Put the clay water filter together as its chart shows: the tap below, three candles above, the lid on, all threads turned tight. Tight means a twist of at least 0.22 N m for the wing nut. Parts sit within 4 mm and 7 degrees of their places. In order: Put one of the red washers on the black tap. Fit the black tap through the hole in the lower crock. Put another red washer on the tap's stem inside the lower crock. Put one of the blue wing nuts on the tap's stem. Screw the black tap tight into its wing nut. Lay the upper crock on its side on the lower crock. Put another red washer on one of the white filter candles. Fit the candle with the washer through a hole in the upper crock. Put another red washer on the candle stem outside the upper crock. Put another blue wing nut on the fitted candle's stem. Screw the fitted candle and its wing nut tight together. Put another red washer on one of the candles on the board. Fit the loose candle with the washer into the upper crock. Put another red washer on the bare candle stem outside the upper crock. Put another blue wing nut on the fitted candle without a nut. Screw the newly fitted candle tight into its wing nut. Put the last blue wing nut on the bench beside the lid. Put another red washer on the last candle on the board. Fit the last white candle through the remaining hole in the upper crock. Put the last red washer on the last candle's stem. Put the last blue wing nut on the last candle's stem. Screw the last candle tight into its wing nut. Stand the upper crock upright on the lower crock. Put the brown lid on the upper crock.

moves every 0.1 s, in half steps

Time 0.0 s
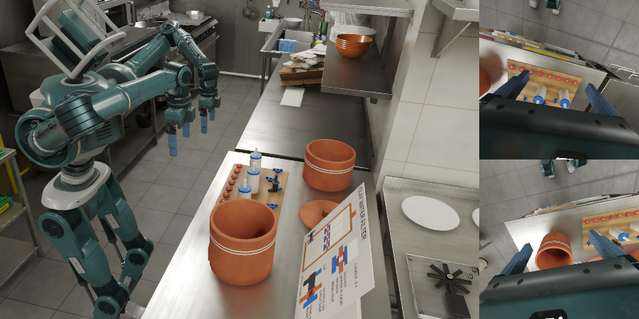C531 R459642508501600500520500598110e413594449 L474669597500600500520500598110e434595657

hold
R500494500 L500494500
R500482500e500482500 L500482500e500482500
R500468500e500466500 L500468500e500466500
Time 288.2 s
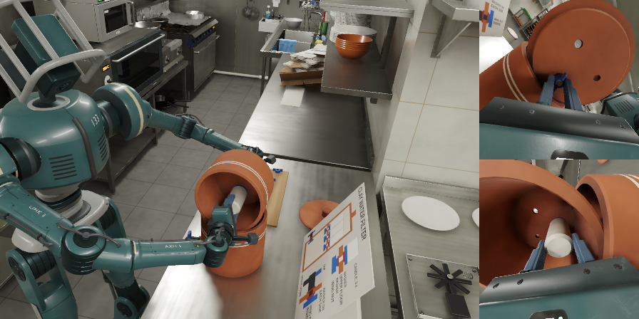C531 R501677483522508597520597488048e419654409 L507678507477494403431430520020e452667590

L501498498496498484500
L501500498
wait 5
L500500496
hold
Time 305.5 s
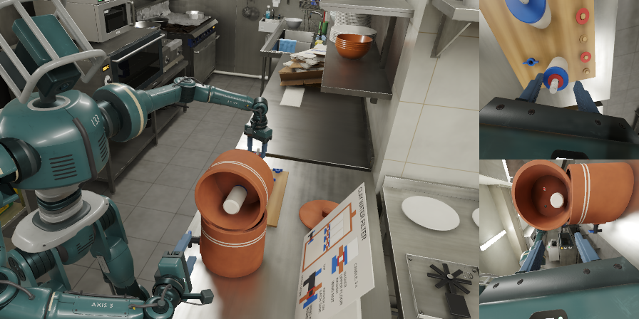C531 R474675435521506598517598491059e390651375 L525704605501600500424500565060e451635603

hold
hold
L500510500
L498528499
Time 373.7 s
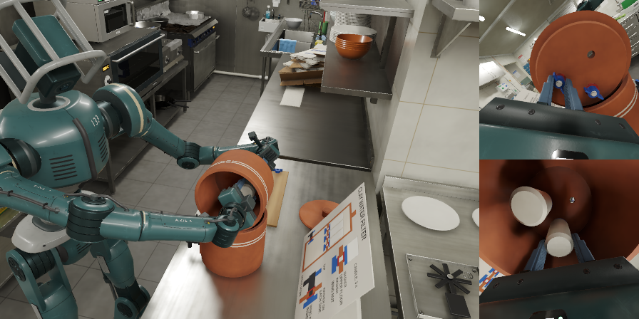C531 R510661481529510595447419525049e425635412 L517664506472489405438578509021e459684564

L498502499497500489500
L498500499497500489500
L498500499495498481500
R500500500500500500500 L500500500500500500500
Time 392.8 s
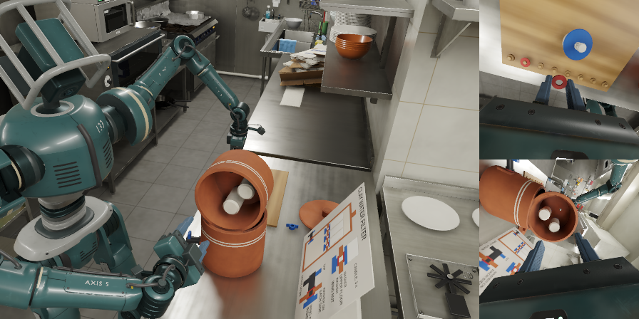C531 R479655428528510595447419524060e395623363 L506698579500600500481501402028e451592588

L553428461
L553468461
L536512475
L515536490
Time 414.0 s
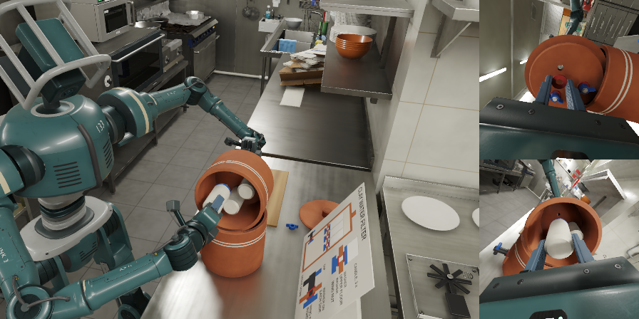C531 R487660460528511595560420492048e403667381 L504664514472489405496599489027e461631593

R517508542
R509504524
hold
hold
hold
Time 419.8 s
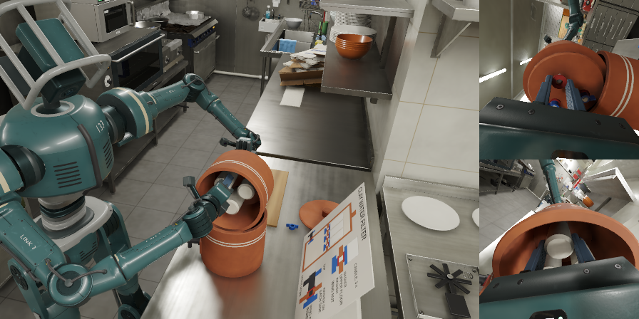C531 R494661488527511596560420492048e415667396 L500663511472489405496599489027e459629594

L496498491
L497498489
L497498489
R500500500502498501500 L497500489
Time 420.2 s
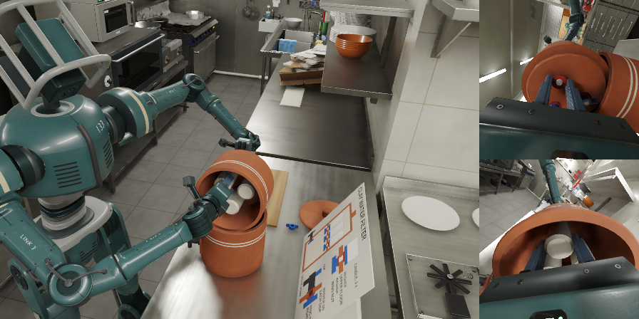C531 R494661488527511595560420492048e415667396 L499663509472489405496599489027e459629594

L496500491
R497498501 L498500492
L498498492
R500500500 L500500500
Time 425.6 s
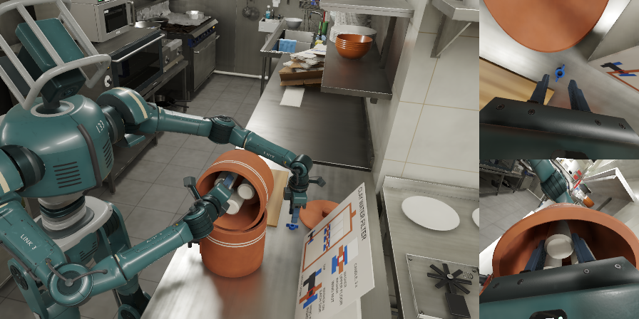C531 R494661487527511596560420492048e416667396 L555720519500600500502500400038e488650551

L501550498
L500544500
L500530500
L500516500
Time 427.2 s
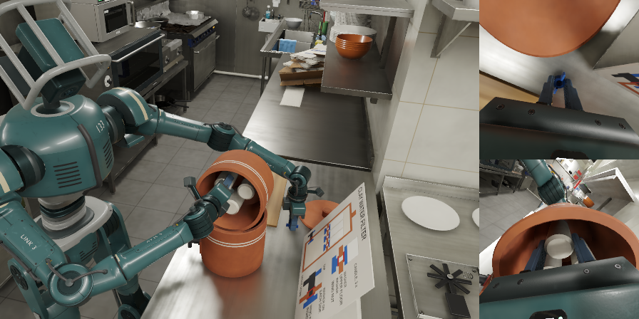C531 R494661487527511596560420493048e416667396 L555729519500600500502500400020e488653547

L476444498492482509500e497470540
L455438497484468519500
L434428494478450529500
L420422495473436538500
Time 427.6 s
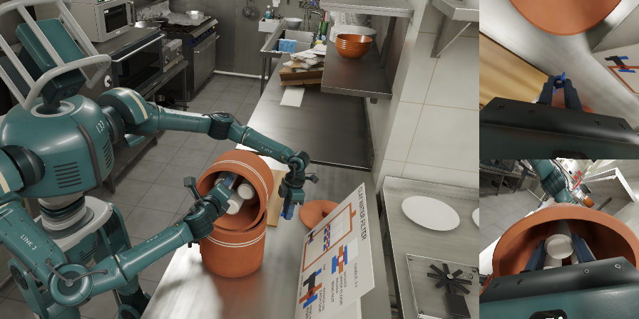C531 R494661487526511596560421492048e416667396 L547715518489599489526492404020e486648559

L415418494474430545500
L420416495474428548500
L424412495479428552500
L430412496481430556500
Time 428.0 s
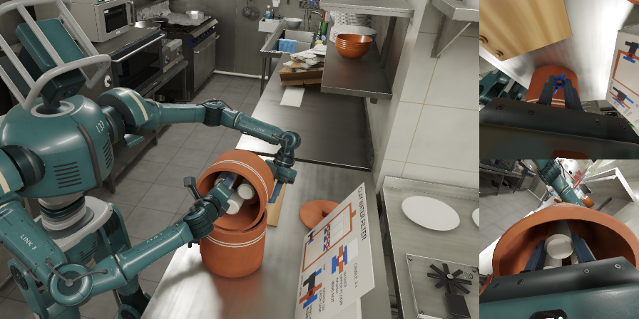C531 R494661487527511596560420493048e416667396 L529697518470587461573494432020e479643574

L438412499483432557500
L444410500484434560500
L451412504485436565500
L458416505487440569500
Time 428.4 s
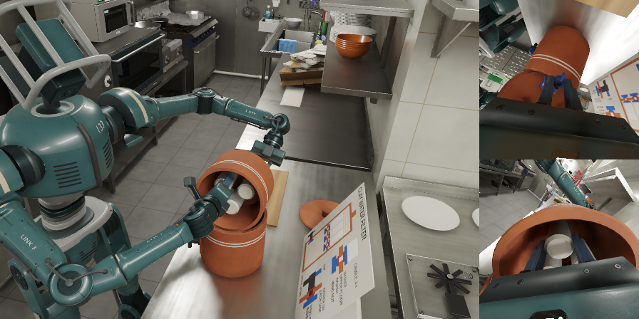C531 R494661487527511596560420492048e416667396 L517679518462566435592527472020e470637585

L465424508488444572500
L472430509487448574500
L476440509487452578500
L481452509488458581500
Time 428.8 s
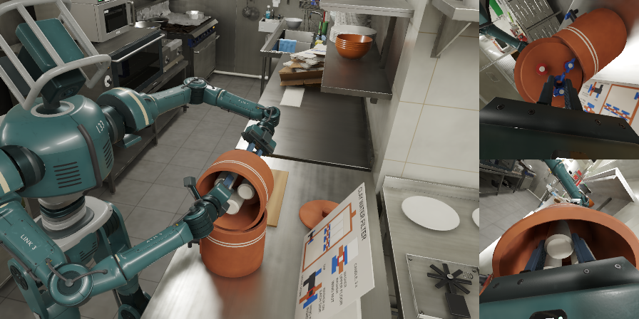C531 R494661487527511596560420492048e416667396 L511665520462541417575566499020e461630593

L485466510488466583500
L490480508487472585500
L494498506486478587500
L498514503487486582500
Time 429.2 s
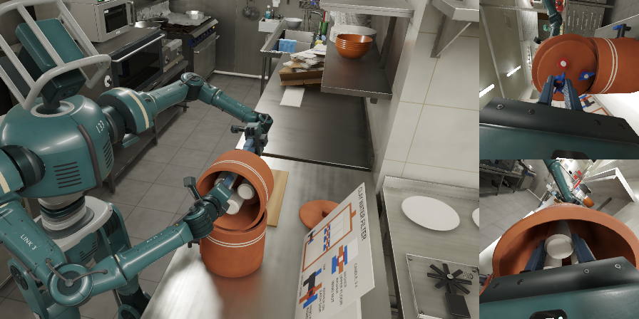C531 R494661487527511596560420493048e416667396 L508659522467511406520598504020e458628595

L497528494489492570500
L497532482490496552500
L492522470495500529500
L489506463
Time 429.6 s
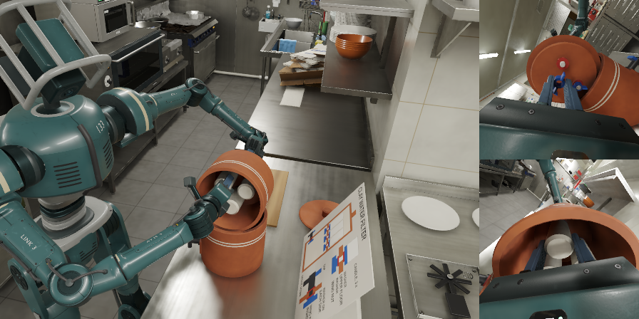C531 R494661487527511596560420493048e416667396 L507665519472488405473596496020e461633593

L492498474
hold
hold
L500500500
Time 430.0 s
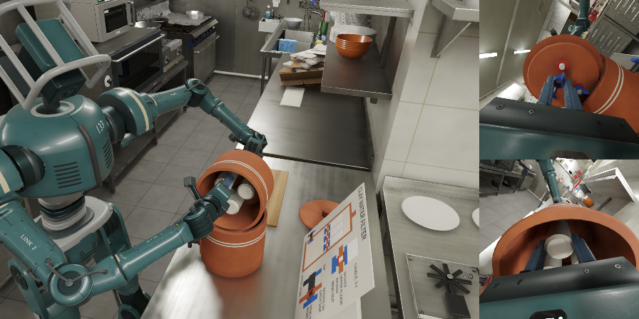C531 R494661487527511596560420492048e416667396 L506665515472488405472596496020e461633592

hold
hold
hold
L487496499
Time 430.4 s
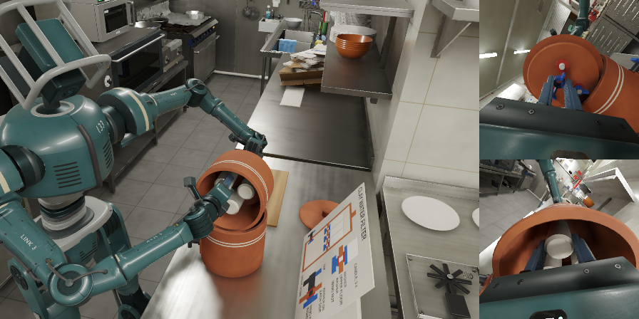C531 R494661487527511596560420492048e416667396 L506665515472488405472596496020e461633592

L474494497
L471492495
L475494492
L485496494
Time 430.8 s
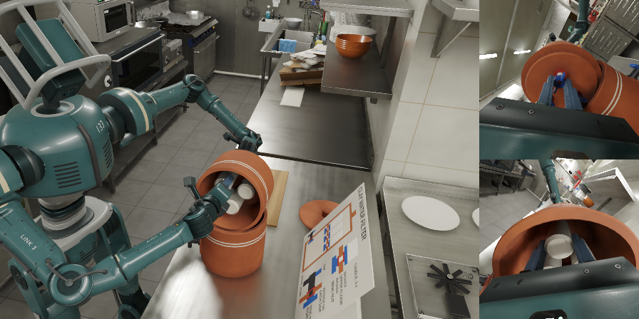C531 R494661487527511596560420492048e416667396 L501664514472488405472596496020e459629594

hold
L500500500
hold
hold
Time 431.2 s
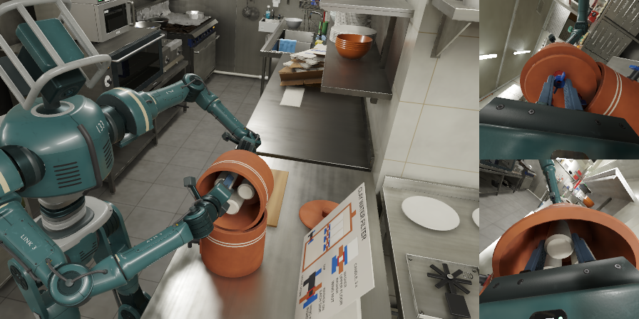C531 R494661487527511596560420493048e416667396 L500663514472488405472596496020e459629594

L499500497
L498498492
L497498489
L497498489
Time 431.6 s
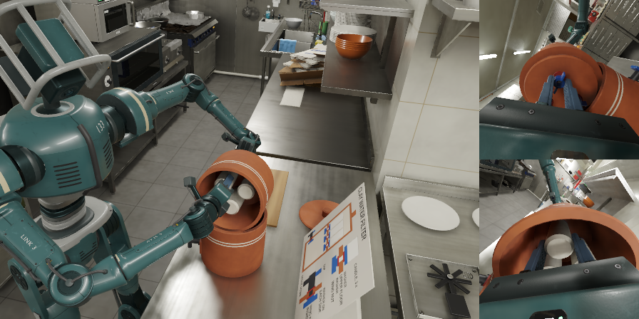C531 R494661487527511596560420493048e416667396 L500663513472488405472596496020e459629594

L496498491
L496500491
L498500492
L497498489
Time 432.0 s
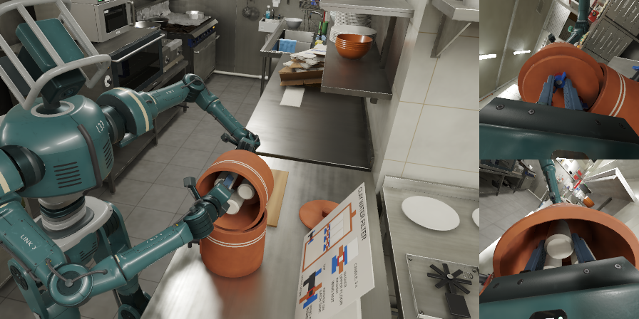C531 R494661487526511596560421493048e416667396 L499663511472488405472596496020e459629594

L496498486
R499500502 L499500502
hold
hold
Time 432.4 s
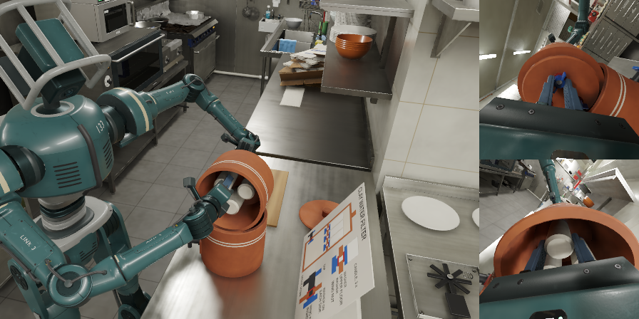C531 R493661487527511596560420492048e415668396 L499663511472488405472596496020e459629594

hold
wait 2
L499500497
L499498495
hold
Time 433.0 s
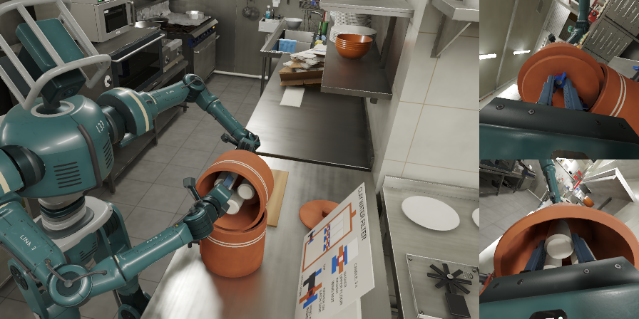C531 R493661487526511596560420492048e415668396 L499663510472488405472596497020e459629594

R501498503502500508500 L498498496499498497500
R501500503514506548500 L499500497494498483500
R500500504525510589500 L498500499489496463500
R501500503530514610500 L499498497485494454500
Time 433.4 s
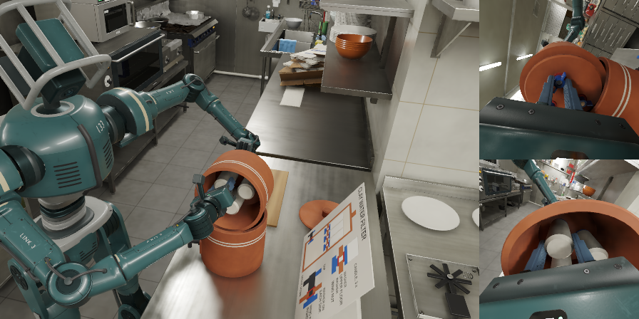C531 R494661487526511596587454482048e416665395 L499663510472488405490599491020e459629594

R499498502534514617500 L498498496486494452500
R499500502535514615500 L498500496486496452500
R501498503533514614500 L497500498486496452500
R501498503532514616500e510456483 L498498499485496454500
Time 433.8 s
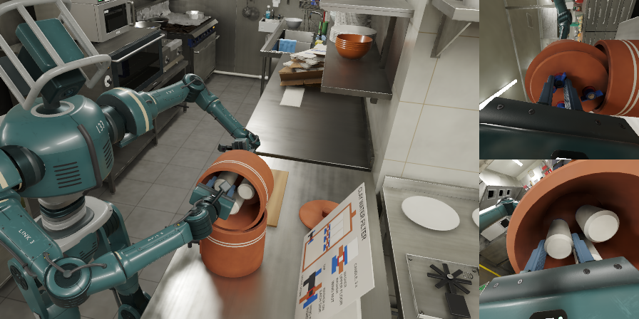C531 R493661487526511596587540472048e417659391 L499663510472488405524595481020e459629594

R502498501534516617500 L498498496486494452500
R502500501532516616500 L498500496486494452500
R502500501532514616500 L497500498484496451500
R503500502532514616500 L498500499486496452500
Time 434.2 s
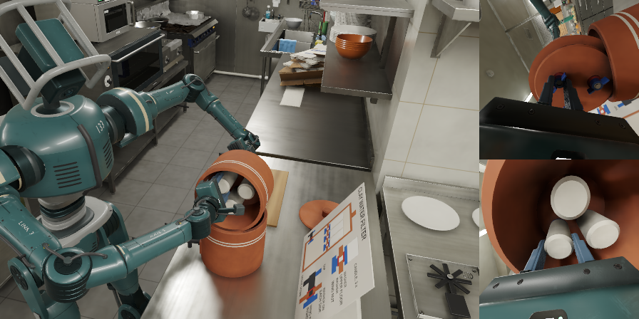C531 R493661487526511596534592480048e419651389 L499663510472488405552582475019e459629594

R504500500532516616500 L499498497486494452500
R503500499530516615500 L497498498486494452500
R503500499530514615500 L497498498486496452500
R503502499531514618500 L498500499486496452500
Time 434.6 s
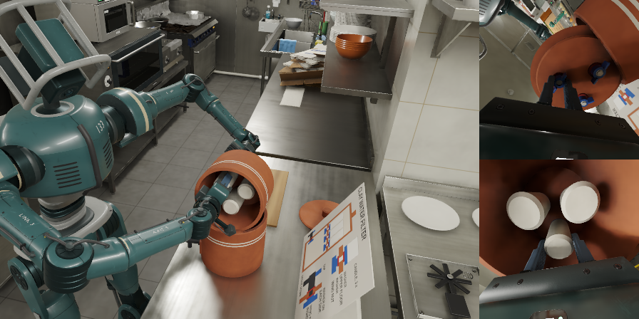C531 R493661487526510596442581507048e421643388 L499663510472488405580553470019e459629594

R502502501529514617500 L498498499486496452500
R502502501530514615500 L498498499486494452500
R501502498530514615500 L499498497486496452500
R501502498530514615500e509448508 L499498497485496454500
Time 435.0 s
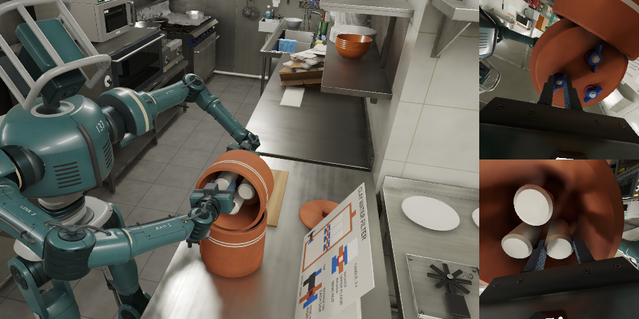C531 R493661487527510596404507527048e422636388 L499663510472488405594519470019e459629594

R500502500530512615500 L498498499485496454500
R502502501529512617500 L500498500486494452500
R502502501528512614500 L500498500486494452500
R500502500530512615500 L502500501486496452500
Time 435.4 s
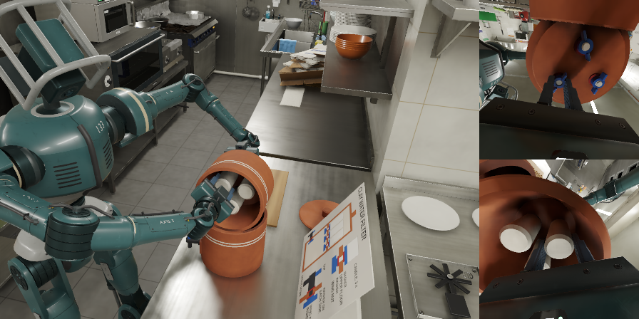C531 R494661487527510596436428526048e424627391 L499663510473488405595483475019e459629594

R500504500530512615500 L501500503487496455500
R500502500530510615500 L501500505487496455500
R500502500530510615500 L503500506485494454500
R498500499530512615500 L503500506486494452500
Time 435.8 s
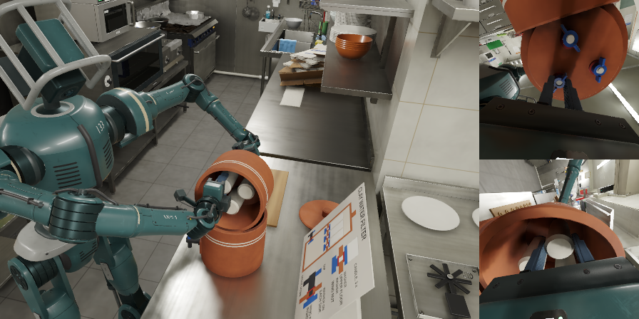C531 R494661487527510596516401506048e426620395 L499663511472488405584450481019e459629594

R498500496528512607500 L504500505489494456500
R498500496519506567500 L504500505493496473500
R498500496506502525500
L504500505498498499500
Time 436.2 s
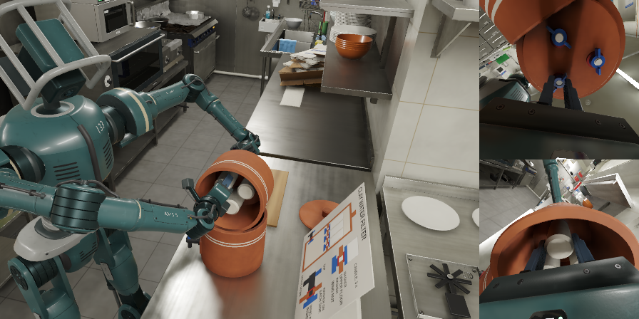C531 R494661488527510596554416494048e427616397 L499663511471488405575435485019e459629594

hold
hold
R500500500500500500500
hold
hold
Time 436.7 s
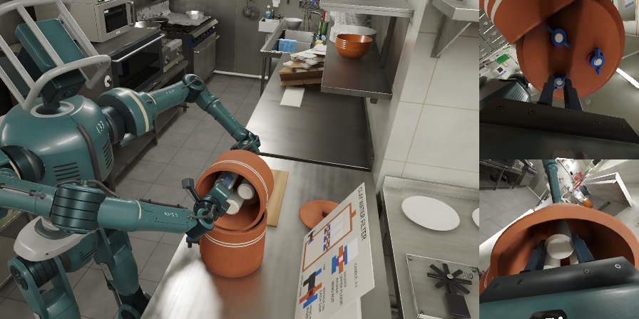C531 R494661488527510596554416494048e427616398 L499663511471488405575435486019e459629594

hold
R500500500500500500500
hold
hold
hold
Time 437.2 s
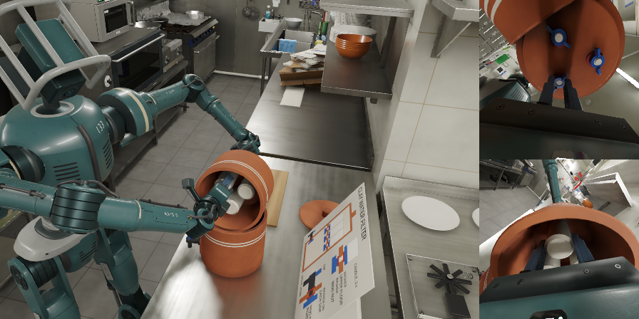C531 R494661488527510596554416494048e427616398 L499663511471488405575435486019e459629594

R500500500500500500511
hold
hold
hold
L502500504
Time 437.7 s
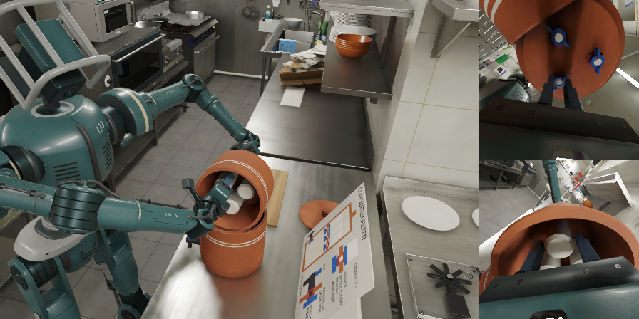C531 R494661487527510596554416494059e427616397 L499663511471488405575435486019e459629594

R500500500490496469500
R499500497475490423500
R499500497469486394500
R500500500469486387500
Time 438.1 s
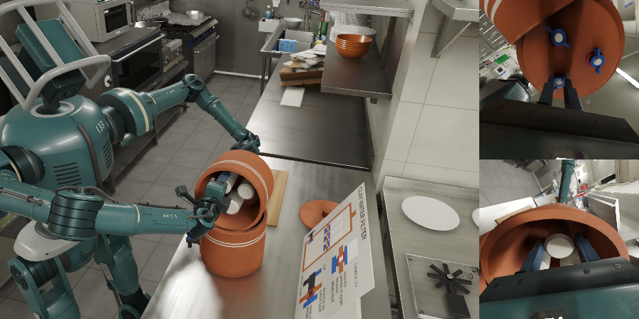C531 R494661487526511596511401509059e426620395 L499663511472488405575435486019e459629594

R500500500467486386500
R500500500467486386500e493526484
R500500500467486386500
R499500502467486386500
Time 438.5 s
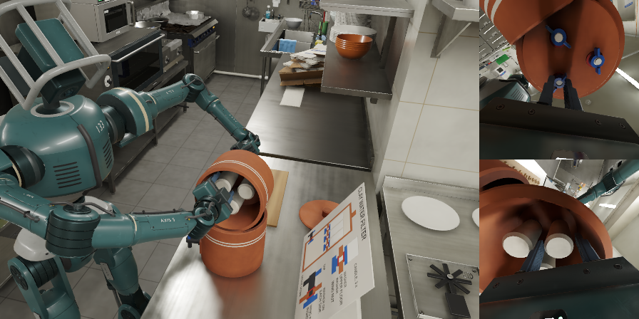C531 R494661487526512596432432527059e425626391 L499663511472488405575435486019e459629594

R500500500469486387500
R499498502469486387500
R502500501468488384500
R500500500469486387500
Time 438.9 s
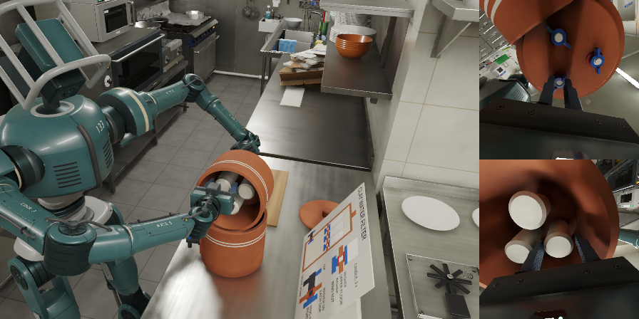C531 R494661487527512596404513526059e423634389 L499663511472488405575435486019e459629594

R499500502469486387500
R500500500469486387500
R499500502469488387500
R502500501467488386500e492530498
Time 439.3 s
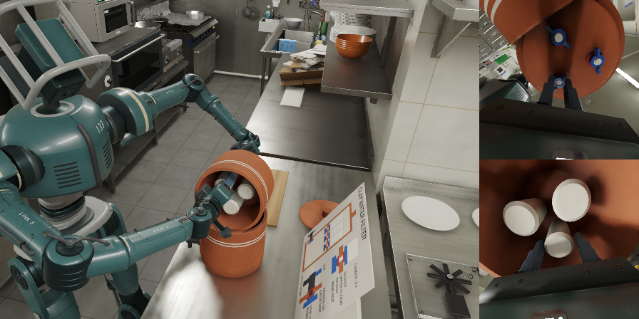C531 R494661487527512596446584505059e421643388 L499663511472488405575435486019e459629594

R499500502467486386500
R500500500469486387500
R500500500469486387500
R499500502469486387500
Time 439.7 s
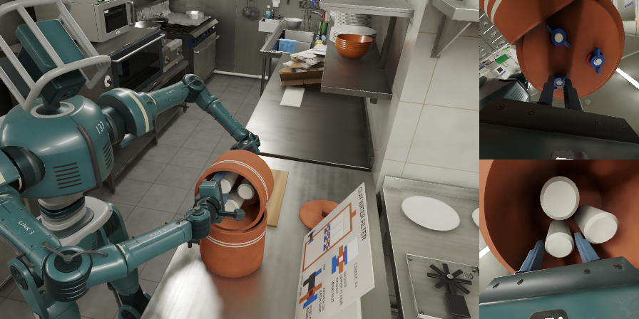C531 R493661487527511596527594481059e419651388 L499663511472488405575435486019e459629594

R501498503469486387500
R501500503469488387500
R500500500469488387500
R500500500469486387500e492530514
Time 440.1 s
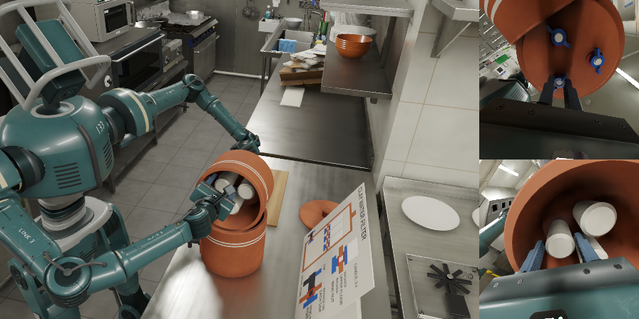C531 R493661487527511596589536471059e417659391 L499663511472488405575435486019e459629594

R500500500469486387500
R499500502467486386500
R499500502468486384500
R501500503468486384500
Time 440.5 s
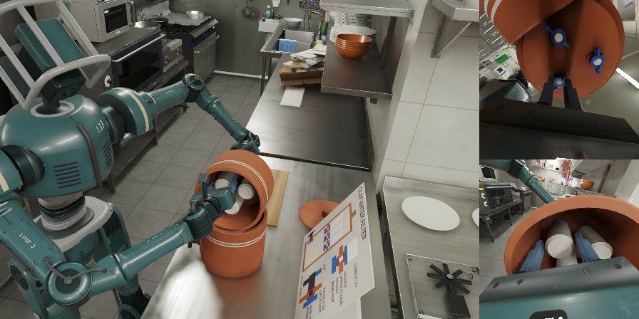C531 R493661487526511596590461480059e416666395 L499663511472488405575435486019e459629594

R502500501469488387500
R502500501469488387500
R500500500467486386500
R500500500467486386500e497514512
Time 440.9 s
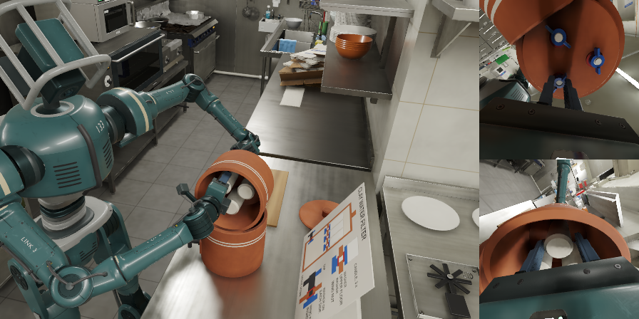C531 R494661487526511596520402506059e415671399 L499663511472488405575435486019e459629594

R502500501476490414500
R501500503490496462460
R500500500498500492460
R500500500500500500460
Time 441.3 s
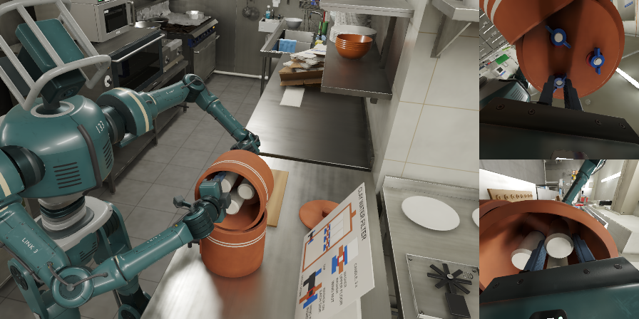C531 R494661487526512596481403517049e414673400 L499663511472488405575435486019e459629594

R500498500500500500490
R500498500500500500490
R500498500508504530490
R500500500521508575500
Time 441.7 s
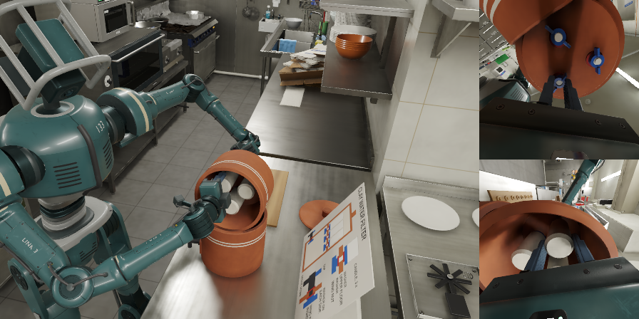C531 R494661487526512596489402515048e415672400 L499663511472488405575435486019e459629594

R499500502530512603500
R499500502532514611500
R500498500531514613500
R500500500531514613500
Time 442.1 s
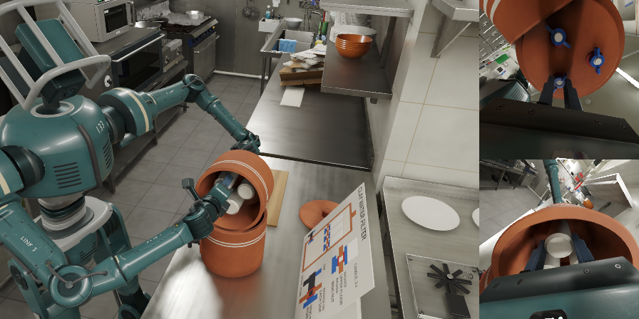C531 R494661487526511596563423492048e415668397 L499663511471488405575435486019e459629594

R500500500533514614500e506470478
R500500500531514613500
R500500500529514612500 L501500503
R500500500531514613500
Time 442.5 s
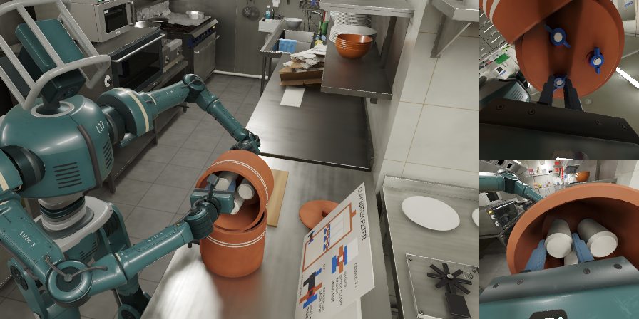C531 R493661487526511596596498474048e417662393 L499663511472488405575435486019e459629594

R500502500531514613500
R500500500529514612500
R500500500529514612500
R500502500528514614500
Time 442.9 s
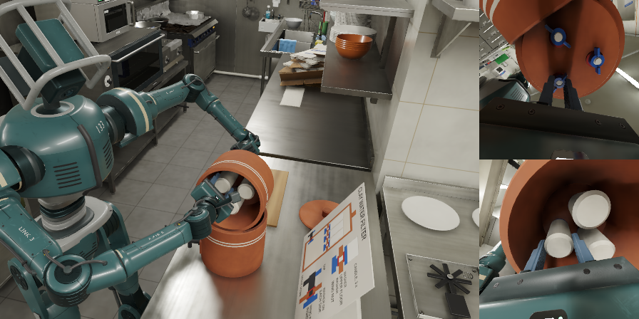C531 R493661487527510596561575475048e418656390 L499663511472488405575435486019e459629594

R503502499528514614500
R503502499528512614500
R500502500528512614500e511448493 L501500503
R500502500528514614500 L501500503
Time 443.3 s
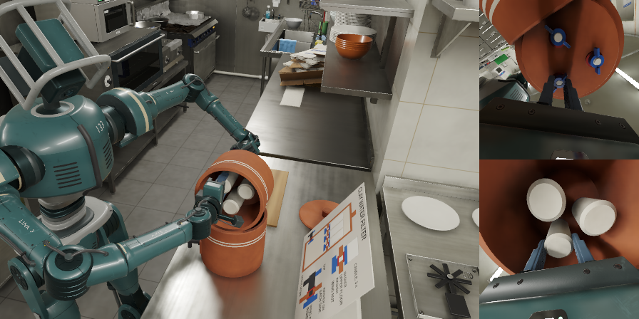C531 R494661487527510596482598495048e420648388 L499663510472488405575435486019e459629594

R500502500527512613500
R500502500528512614500
R500502500528512614500 L501500503
R500502500528512614500
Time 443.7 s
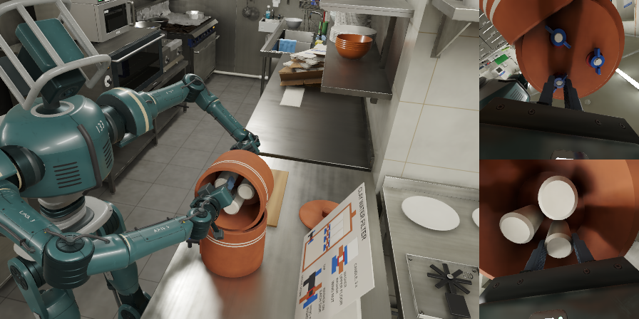C531 R494661487528510596416551519048e422639388 L499663510472488405575435486019e459629594

R500502500529510612500
R500502500529512612500
R500502500528512614500 L502500501
R500502500528512614500
